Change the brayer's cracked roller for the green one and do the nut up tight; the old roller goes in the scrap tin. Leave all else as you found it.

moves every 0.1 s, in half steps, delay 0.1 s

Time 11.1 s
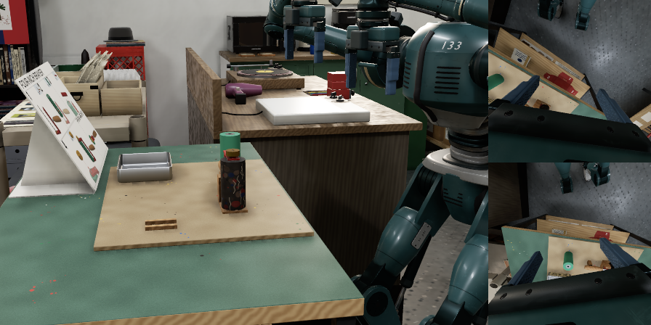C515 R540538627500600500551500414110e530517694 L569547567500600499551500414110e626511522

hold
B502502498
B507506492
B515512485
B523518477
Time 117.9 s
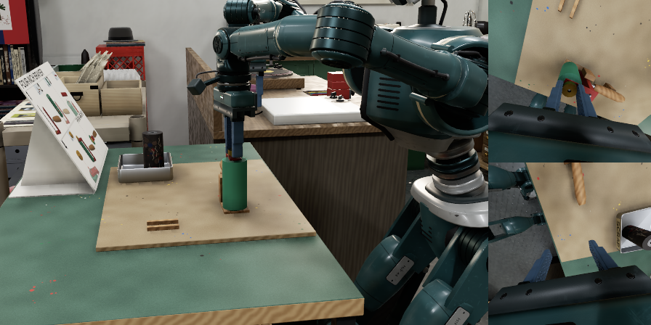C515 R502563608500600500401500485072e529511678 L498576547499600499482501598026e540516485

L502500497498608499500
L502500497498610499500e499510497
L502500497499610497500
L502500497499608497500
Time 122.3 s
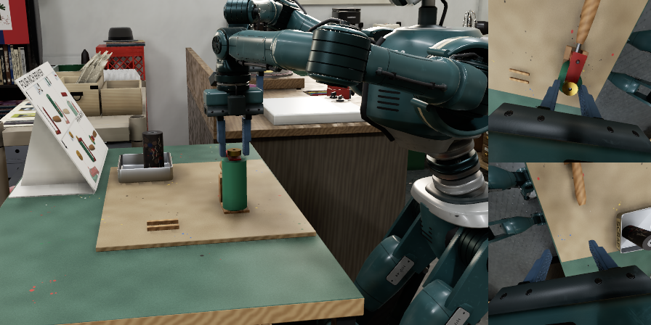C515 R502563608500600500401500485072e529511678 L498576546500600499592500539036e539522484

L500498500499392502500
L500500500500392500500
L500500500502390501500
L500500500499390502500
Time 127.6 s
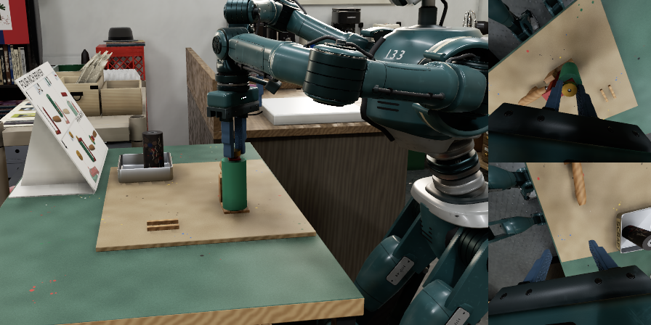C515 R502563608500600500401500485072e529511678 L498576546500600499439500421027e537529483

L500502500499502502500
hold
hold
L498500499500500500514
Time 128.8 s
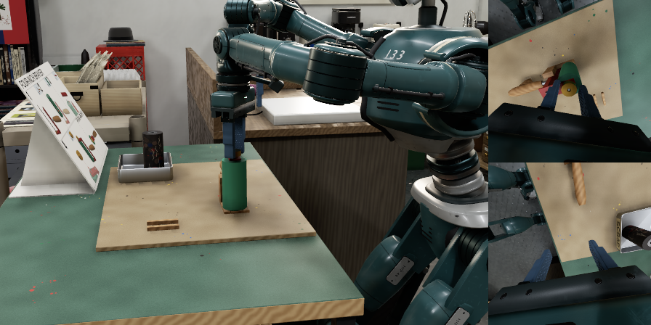C515 R502563608500600500401500485072e529511678 L498576546499600499479499402036e538528483

L500500500500392500500
L500500500500394500500
L500500500500392500500
L500500500499392502500
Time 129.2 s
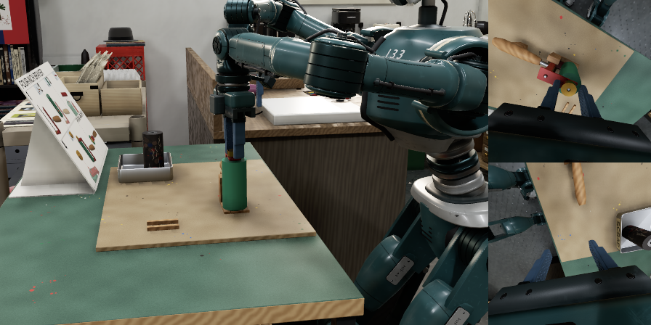C515 R502563608500600500401500485072e529511678 L498576546500600499554499416036e538526483

L500500500499392502500e504484500
L500500500502392501500
L500498500502392501500
L500500500500394500500
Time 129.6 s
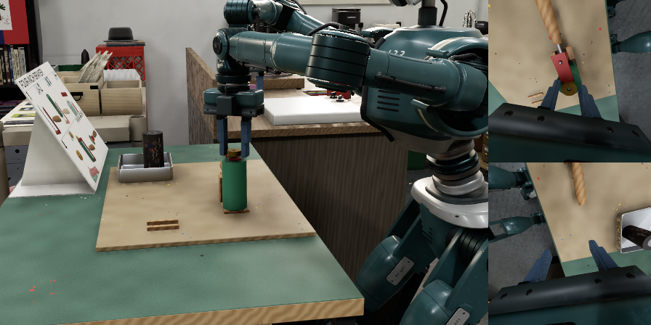C515 R502563608500600500401500486072e529511678 L498576546500600499598500479036e539523483

L500500500500392500500
L500500500499394502500
L500500500499394502500
L500500500500392500500e503482502
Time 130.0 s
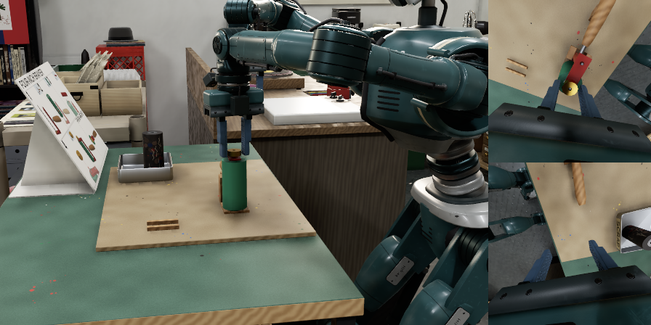C515 R502563608500600500401500485072e529511678 L498576546499600499585501553036e539522484

L500500500500392500500
L500500500500392500500
L500500500499392502500
L500500500499392502500
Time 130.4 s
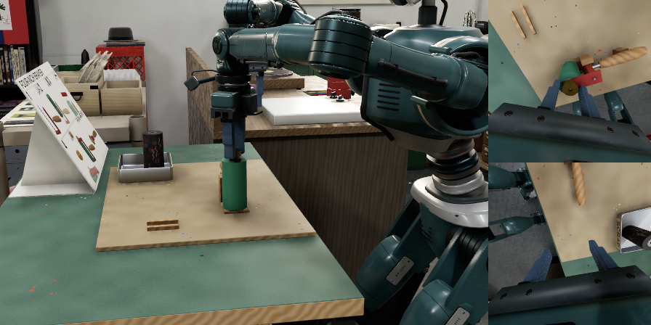C515 R502563608500600500401500485072e529511678 L498576546500600499522501598036e540518484

L500500500500394500500
L500500500500394500500e504482505
L500500500499394502500
L500500500499394502500
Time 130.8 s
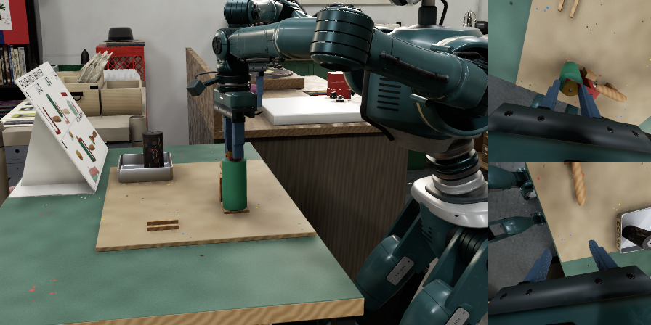C515 R502563608500600500401500485072e529511678 L498576546500600498447501585036e540515485

L498500499500428500500
L500500500500470500500
L500500500500494500500
hold
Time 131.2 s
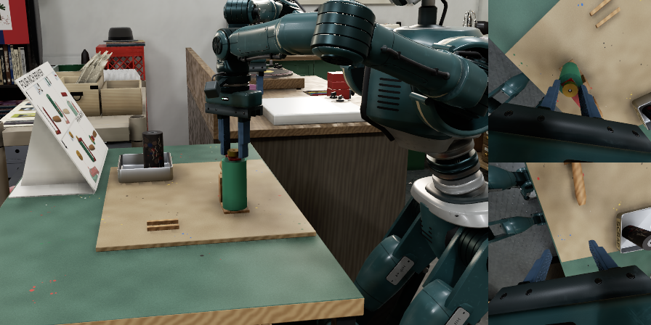C515 R502563608500600500401500485072e529511678 L498576546500600498423501563036e541513486

L500500500500500500464
hold
hold
hold
L501500498500504500500
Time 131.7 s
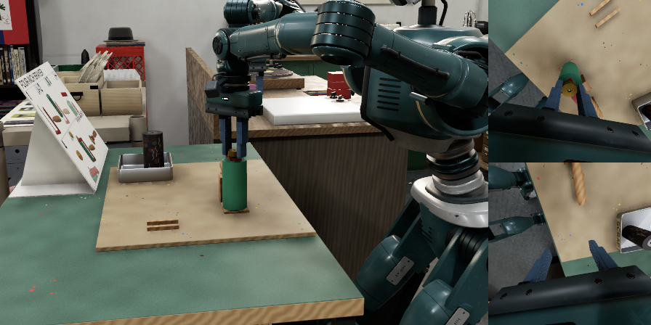C515 R502563608500600500401500485072e529511678 L498576547499600498423501563027e541513486

L501500498500536500500
L501500498500578500500
L501500498501602498500e498512496
L501500498501608498500
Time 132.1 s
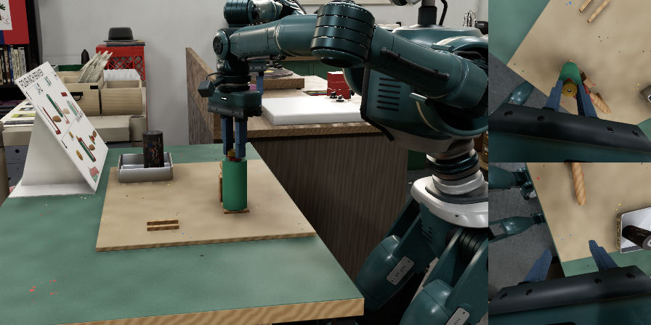C515 R502563608500600500401500485072e529511678 L498576547499600499450501587027e540515485

L501500498501610498500
L501500498499610497500
L501500498498610499500
L501500498500610500500
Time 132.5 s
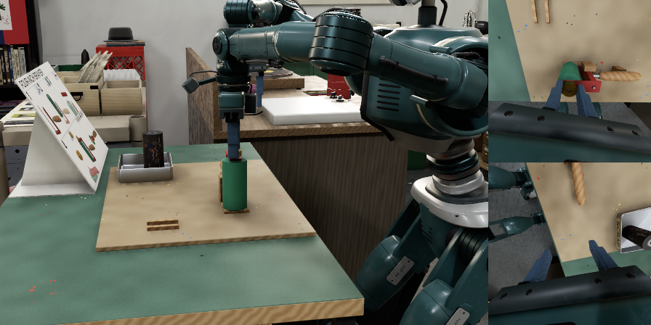C515 R502563608500600500401500485072e529511678 L498576547499600499526501596027e539519484

L501500498501610498500e499508497
L501500498499612497500
L501500498498610499500
L501500498498610499500
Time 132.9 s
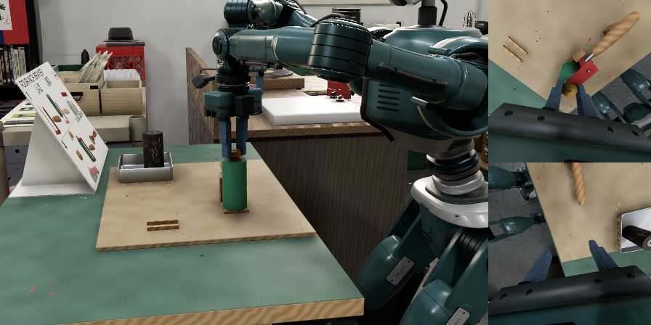C515 R502563608500600500401500485072e529511678 L498576547499600499587501549027e539521484

L502500497499610497500
L502500497499610497500
L501500498499610497500
L501500498499610497500e498508499
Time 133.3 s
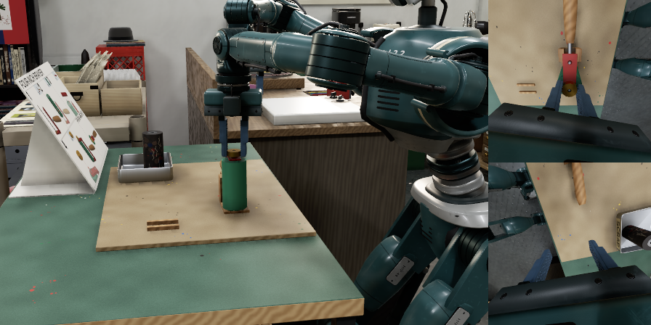C515 R502563608500600500401500485072e529511678 L498576547499600499596501473027e538525483

L501500498499590497500
L502500497498564499500
L502500497498548499500
L502500497498544499500
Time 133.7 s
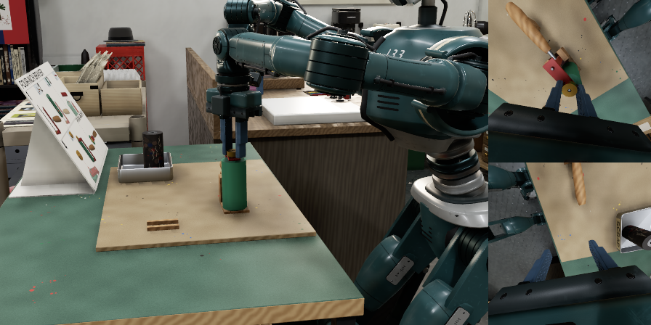C515 R502563608500600500401500485072e529511678 L498576547499600499566500425027e538526483

L501500498498544499500
L501500498499544497500
L501500498501546498500
L501500498500544500500
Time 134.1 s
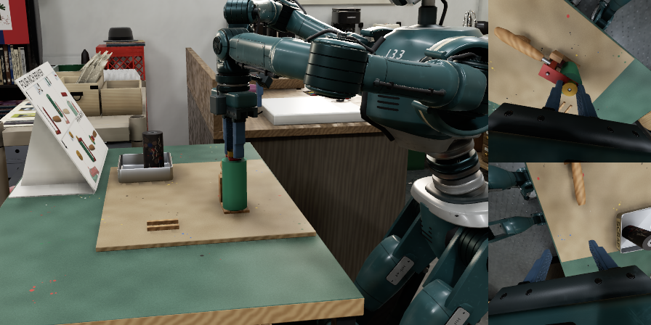C515 R502563608500600500401500485072e529511678 L498576547500600499541499409027e538527483

L501500498498532499500
hold
hold
L503500499500518500500
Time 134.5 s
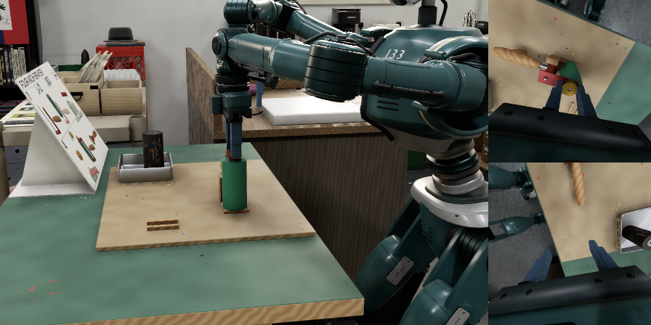C515 R502563608500600500401500485072e529511678 L497576547500600499525499403026e538527483

L503500499500530500500
L501500498500524500500
hold
hold
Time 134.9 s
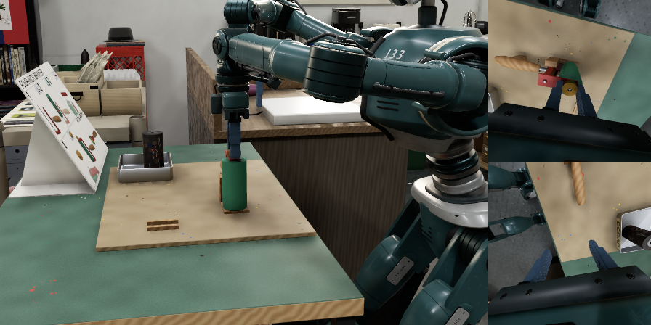C515 R502563608500600500401500485072e529511678 L498576547499600499513499401026e538528483

L501500498498504499524
hold
hold
hold
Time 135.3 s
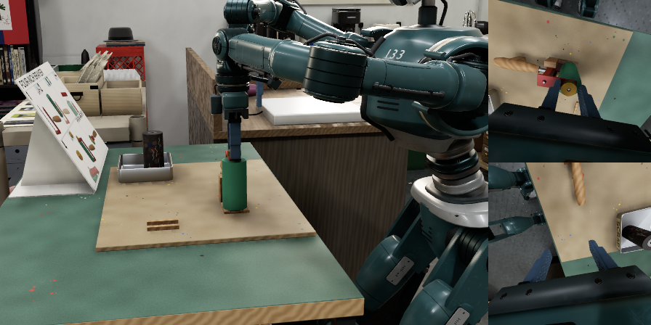C515 R502563608500600500401500485072e529511678 L498576546500600499511499401043e538528483

hold
hold
L500496500
L500480500
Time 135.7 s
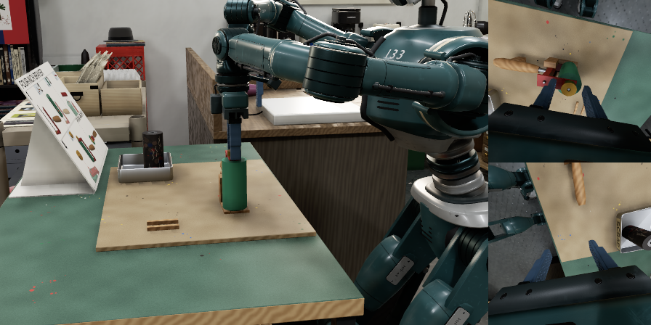C515 R502563608500600500401500485072e529511678 L498576546500600499511499401050e538528483

L503462499e506472501
L512442495e512464495
L526430487
L543432476
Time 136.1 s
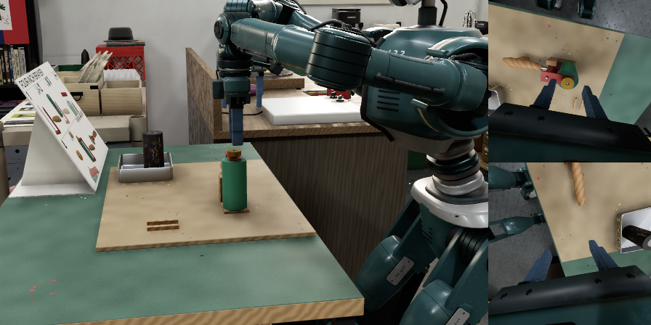C515 R502563608500600500401500485072e529511678 L500565545500600499511499401050e540521483

L558442467
L568454463
L568464463
L557474468
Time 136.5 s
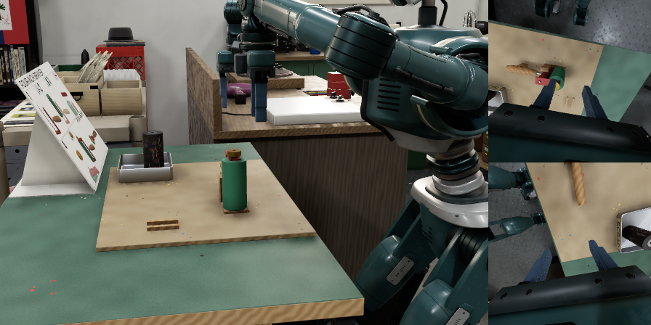C515 R502563608500600500401500485072e529511678 L513555538499600499511499401050e548518474

L546482476
L526492487
hold
L500500500
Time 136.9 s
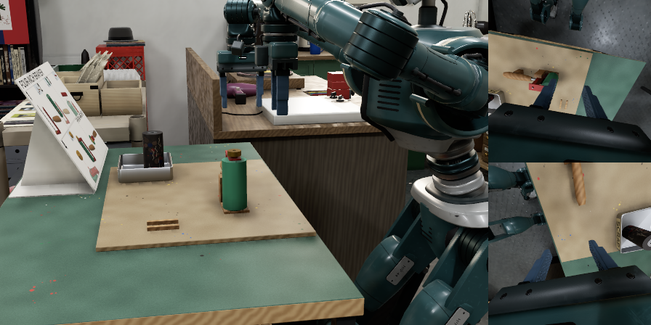C515 R502563608500600500401500485072e529511678 L520552535499600499511499401050e551517470

hold
hold
hold
L500500500
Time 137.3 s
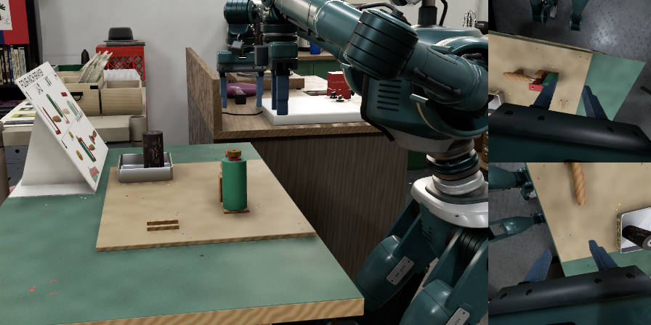C515 R502563608500600500401500485072e529511678 L520552535500600499511499401050e551517470

hold
hold
hold
hold
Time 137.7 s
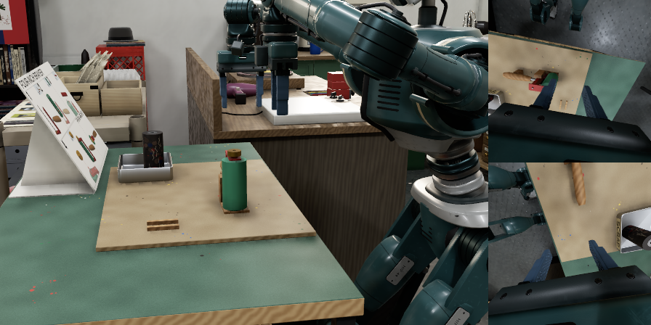C515 R502563608500600500401500485072e529511678 L520552535500600499511499401050e551517470

done
